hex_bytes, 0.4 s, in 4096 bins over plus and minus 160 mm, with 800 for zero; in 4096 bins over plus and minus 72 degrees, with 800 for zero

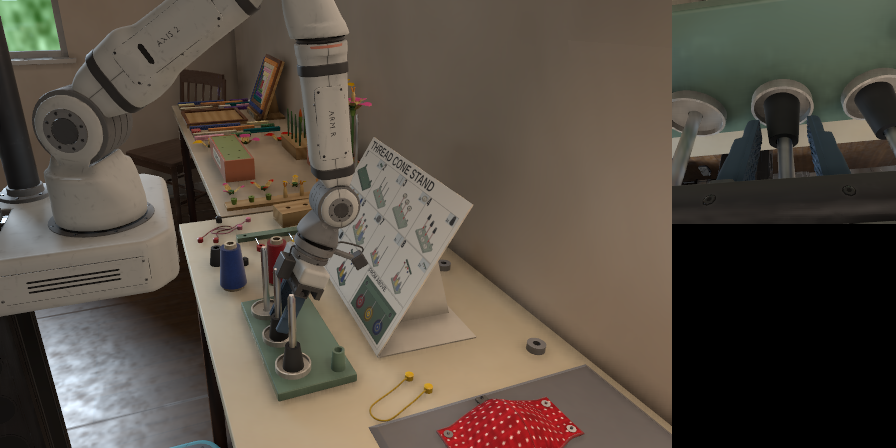R -92 520 754, -41 90 -15, 33 -1 -94, 39. Base. Camera 576, 0 41 91, 100 -1 0

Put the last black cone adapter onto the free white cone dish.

7C17925107F98017F48C0800800800
